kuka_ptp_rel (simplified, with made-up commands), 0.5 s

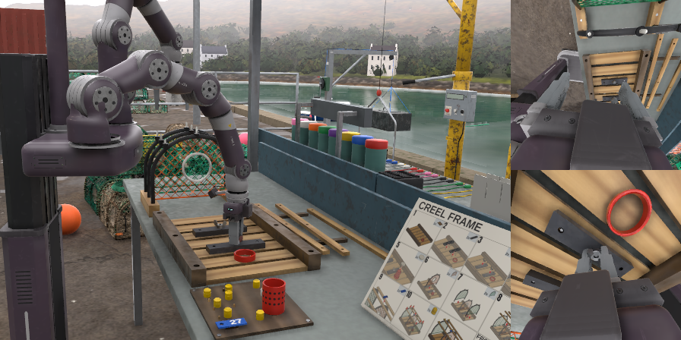R joints -32 65 31 62 1 23 60, 425 44 47, -1 0 -100, -48 -88 0, 20. L joints 52 0 8 126 0 47 36, 232 406 418, 0 0 -100, 100 -4 0, 94. Torso joints 828. Base. Camera 258 -1454 591, 14 97 -21, 99 -14 2

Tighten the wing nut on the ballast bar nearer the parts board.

R: PTP_REL {A1 -0.05, A2 0.18, A3 0.01, A4 -0.17, A5 -0.08, A6 0.01, A7 -7.70}
R: GRIP(0.2)
L: PTP_REL {A1 -0.05, A2 0.00, A3 -0.01, A4 -0.01, A5 -0.01, A6 0.02, A7 0.06}
